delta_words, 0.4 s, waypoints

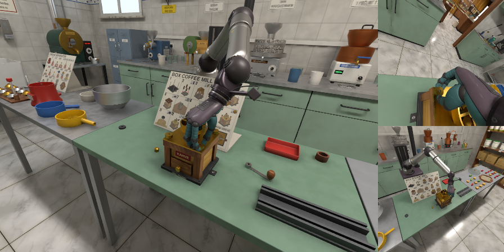R 46 281 440, 0 100 -1, -88 0 -48, 15, tips 9 33 123, 25 61 125, 7 64 125, -10 41 57, -22 41 52. Base. Camera 419, 2 45 89, 100 -4 0

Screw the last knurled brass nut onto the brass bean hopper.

R left 2 away 2 cw 17 close 14t513526490i496486494m499488495r500501499l500500500 B500500500
